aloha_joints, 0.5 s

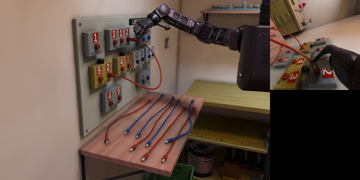R joints 85 64 -60 87 115 -62 -66, 564 -253 415, 56 12 -82, 17 95 26, 0, tips 14 35 105, 14 42 105, 6 37 56, -8 34 51, -18 33 46. Torso joints 821. Base. Camera 298 962 547, 21 -93 -30, -98 -22 0
[1.489, 1.115, -1.051, 1.517, 2.003, -1.087, -1.155, 0.00, 0.014, 0.035, 0.105, 0.014, 0.042, 0.105, 0.006, 0.037, 0.056, -0.008, 0.034, 0.051, -0.018, 0.033, 0.046, 0.821, 0.000, 0.000, 0.000]

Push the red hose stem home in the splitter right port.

[1.479, 1.030, -1.048, 1.351, 2.005, -1.118, -1.253, 0.00, 0.016, 0.063, 0.091, 0.020, 0.015, 0.089, 0.006, 0.038, 0.052, -0.008, 0.035, 0.048, -0.018, 0.034, 0.043, 0.821, 0.000, 0.000, -0.001]
